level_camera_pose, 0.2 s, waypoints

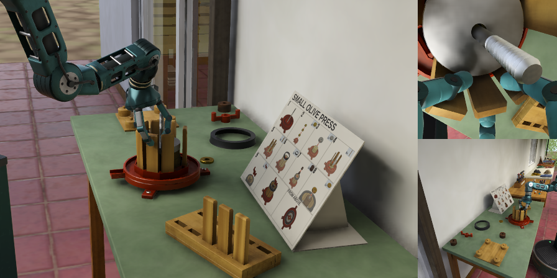R -137 578 1552, 28 95 -14, 64 -29 -71, 35, tips 0 -27 152, 22 12 152, -22 13 152. Base. Camera 723, 1 35 94, 100 -3 0
R466645638528595486564471429035t500500500i500500500m500500500 B500500500

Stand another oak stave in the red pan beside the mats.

R466645638528595486564471429038t500499500i502501501m499501501
